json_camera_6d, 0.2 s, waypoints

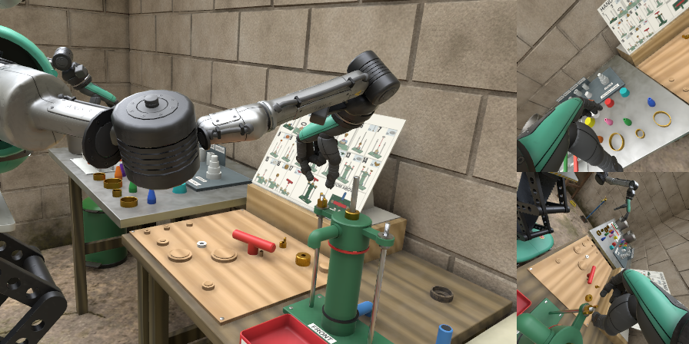R 111 11 801, 12 88 45, -66 -27 70, 18, tips 15 24 124, 15 70 125, 6 43 75, -10 40 66, -21 39 59. L -455 -133 1308, -6 96 27, -81 11 -58, 96, tips 15 12 123, 21 -106 124, 4 -106 125, -12 -107 122, -28 -104 102. Camera 501, 6 -96 -27
{"right": {"position": [0.111, 0.011, 0.801], "rotation": [-0.738, 0.381, -0.557, -0.665, -0.269, 0.697], "gripper": 0.018, "thumb": [0.015, 0.024, 0.124], "index": [0.015, 0.070, 0.125], "middle": [0.006, 0.043, 0.075], "ring": [-0.010, 0.040, 0.066], "little": [-0.021, 0.039, 0.059]}, "left": {"position": [-0.455, -0.133, 1.308], "rotation": [0.589, 0.256, -0.766, -0.806, 0.115, -0.581], "gripper": 0.096, "thumb": [0.015, 0.012, 0.123], "index": [0.021, -0.106, 0.124], "middle": [0.004, -0.106, 0.125], "ring": [-0.012, -0.107, 0.122], "little": [-0.028, -0.104, 0.102]}}

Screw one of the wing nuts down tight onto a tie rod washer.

{"right": {"position": [0.118, 0.037, 0.812], "rotation": [-0.664, 0.410, -0.626, -0.740, -0.235, 0.631], "gripper": 0.017, "thumb": [0.015, 0.024, 0.124], "index": [0.015, 0.070, 0.125], "middle": [0.006, 0.044, 0.074], "ring": [-0.010, 0.040, 0.067], "little": [-0.021, 0.039, 0.059]}, "left": {"position": [-0.455, -0.133, 1.308], "rotation": [0.590, 0.256, -0.766, -0.805, 0.115, -0.582], "gripper": 0.096, "thumb": [0.015, 0.012, 0.123], "index": [0.021, -0.106, 0.124], "middle": [0.004, -0.106, 0.125], "ring": [-0.012, -0.107, 0.122], "little": [-0.028, -0.104, 0.102]}}
